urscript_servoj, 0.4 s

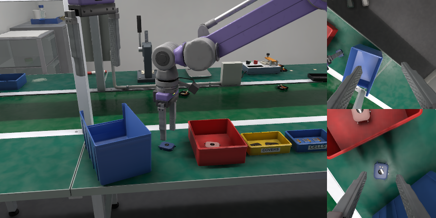R joints -18 38 113 -3 82 4, 532 14 813, 0 0 -100, -26 97 0, 59. L joints 10 19 74 1 82 -10, 505 269 1084, 0 0 -100, 0 100 0, 80. Torso joints 277. Camera 34 623 1236, 59 -70 -40, -77 -64 -2
servoj([-0.3199, 0.6685, 1.9717, -0.0441, 1.4371, 0.0625]) # right
rq_move(66) # right
servoj([0.1803, 0.3250, 1.2983, 0.0261, 1.4283, -0.1826]) # left
rq_move(0) # left
set_torso([0.277])

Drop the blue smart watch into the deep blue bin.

servoj([-0.3173, 0.7045, 2.0180, -0.0437, 1.4363, 0.0593]) # right
